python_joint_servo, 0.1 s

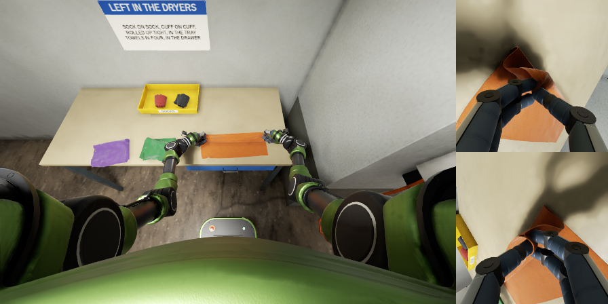R joints 19 20 42 96 -59 62, 663 -236 889, 50 42 -76, -55 -52 -65, 0, tips 0 -2 145, 12 6 147, -12 2 147. L joints 9 13 54 96 -52 66, 642 152 888, 48 -43 -76, 53 -55 64, 0, tips 0 8 145, 12 -3 146, -12 -3 146. Torso joints 798. Base. Head 0 63. Camera 98 0 1784, 45 0 -89, 0 -100 0
right.servo_j([0.325, 0.355, 0.741, 1.671, -1.036, 1.076])
right.gripper.move(0.000)
right.move_thumb(0.000, -0.002, 0.145)
right.move_index(0.012, 0.006, 0.147)
right.move_middle(-0.012, 0.002, 0.147)
left.servo_j([0.158, 0.221, 0.947, 1.668, -0.908, 1.152])
left.gripper.move(0.000)
left.move_thumb(0.000, 0.008, 0.145)
left.move_index(0.012, -0.003, 0.146)
left.move_middle(-0.012, -0.003, 0.146)
torso.move(0.798)
base.move(0.000, 0.000, 0.000)
head.move(0.000, 1.100)

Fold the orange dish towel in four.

right.servo_j([0.293, 0.357, 0.710, 1.814, -0.939, 0.997])
right.move_thumb(0.000, 0.021, 0.131)
right.move_index(0.012, -0.013, 0.137)
right.move_middle(-0.012, -0.018, 0.136)
left.servo_j([0.143, 0.253, 0.884, 1.769, -0.855, 1.079])
left.move_thumb(0.000, -0.013, 0.133)
left.move_index(0.012, 0.013, 0.137)
left.move_middle(-0.012, 0.014, 0.137)
head.move(0.001, 1.099)
